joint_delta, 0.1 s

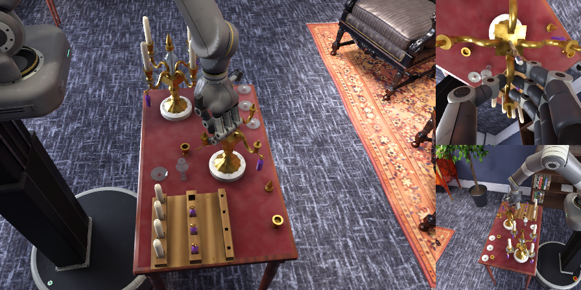R joints -28 45 -46 116 35 43 -5, 533 -102 232, 1 -7 -100, 58 -81 6, 6, tips 0 -14 174, 30 14 177, 0 15 178, -30 13 177. Torso joints 974. Base. Camera 421 -699 917, 12 62 -78, 98 -17 2

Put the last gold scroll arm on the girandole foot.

R502505505500508490500494t500511496i500495498m500489496r500496498 B500500500
